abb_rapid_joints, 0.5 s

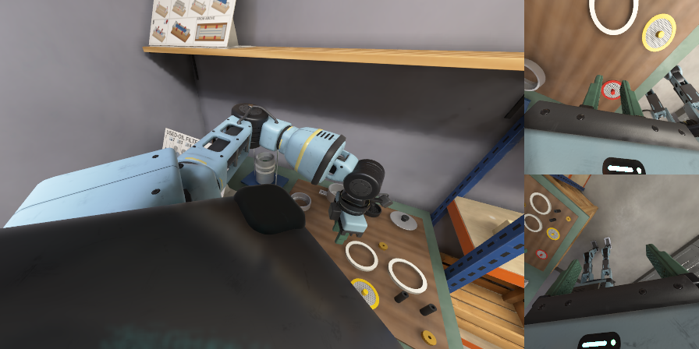R joints 146 43 -101 90 121 -109 49, 431 -259 483, 0 -1 -100, 0 -100 1, 110. L joints 107 53 -103 116 88 -80 28, 414 245 147, 0 0 -100, -57 -82 0, 31. Torso joints 492. Base. Head 64 38. Camera 85 78 599, 34 71 -62, 90 -44 0
T_ROB_R: MoveAbsJ [146.4,42.9,-101.1,89.7,121.1,-108.5,48.6], vmax, fine, tool0;
T_ROB_R: g_MoveTo 110.0;
T_ROB_L: MoveAbsJ [107.2,53.0,-103.3,115.7,87.6,-79.8,28.2], vmax, fine, tool0;
T_ROB_L: g_MoveTo 30.5;
Set_torso [492.2];
Set_base [0.0,0.0,0.0];
Set_head [64.1,38.0];

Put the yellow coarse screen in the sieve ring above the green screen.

T_ROB_R: MoveAbsJ [146.5,42.9,-101.0,89.7,121.2,-108.6,48.7], vmax, fine, tool0;
T_ROB_L: MoveAbsJ [103.4,34.4,-102.5,107.3,86.0,-77.8,38.8], vmax, fine, tool0;
Set_base [0.2,0.0,0.0];
Set_head [64.0,38.1];
